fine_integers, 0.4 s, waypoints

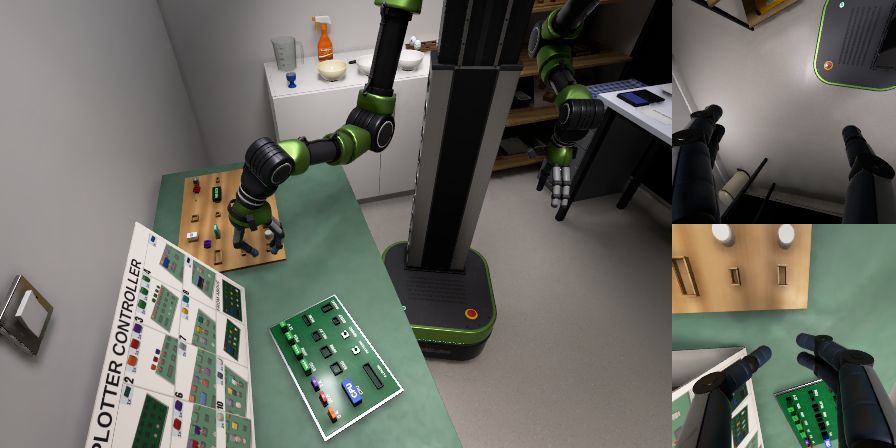R 490 -509 943, -2 8 -100, -42 90 8, 27, tips 0 -23 145, 12 22 147, -12 21 147. L 164 221 893, 37 0 -93, -93 0 -37, 126, tips 0 75 145, 12 -74 147, -12 -74 147. Base. Camera 1067 -228 1594, -71 -13 -69, -14 99 -4
49037,-50881,94257,6744,-30651,-1249,2715,0,-2263,14544,1151,2174,14678,-1152,2150,14657,16396,22058,89277,-20153,20183,-3830,12610,0,7518,14543,1151,-7407,14654,-1152,-7407,14654,0,0,0

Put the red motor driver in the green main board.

36808,-64119,93712,5167,-30947,-981,2731,0,-2235,14537,1152,2186,14673,-1151,2162,14651,16367,22048,89287,-20158,20188,-3810,12610,0,7519,14542,1151,-7410,14652,-1151,-7410,14652,2,-2,0
